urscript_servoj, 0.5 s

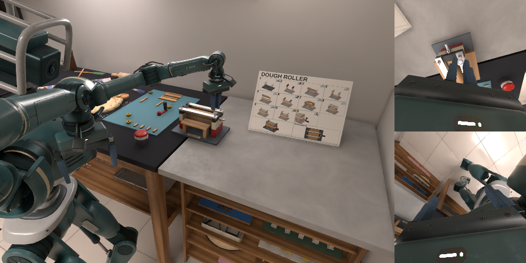R joints 152 40 -104 140 -37 77 -36, 199 -120 1133, 0 -1 -100, -84 -54 1, 110. L joints 94 44 -76 59 -96 106 -45, 572 374 1073, 0 -1 -100, -86 -51 0, 14. Torso joints 403. Base. Camera 469 -648 1573, 2 85 -52, 100 -2 0
servoj([2.6579, 0.6972, -1.8217, 2.4406, -0.6525, 1.3367, -0.6246]) # right
rq_move(0) # right
servoj([1.6468, 0.7595, -1.3289, 1.0223, -1.6719, 1.8499, -0.7797]) # left
rq_move(222) # left
set_torso([0.403])
set_base([0.000, 0.000, 0.0000])

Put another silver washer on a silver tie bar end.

servoj([1.6208, 0.7710, -1.3291, 1.0454, -1.6729, 1.8263, -0.7703]) # left
rq_move(230) # left
